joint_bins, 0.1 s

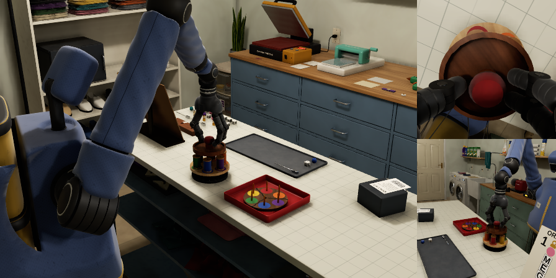R joints 150 -11 -132 100 -24 49 -97, 626 234 155, 0 -1 -100, 58 -82 1, 46, tips 0 -35 177, 15 34 178, -15 33 178. Torso joints 462. Camera -105 -1404 899, 38 84 -38, 91 -41 -2

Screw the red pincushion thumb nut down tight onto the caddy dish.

131 125 124 128 137 129 98 77 128 128 128 128 128 128 128 128 128 128
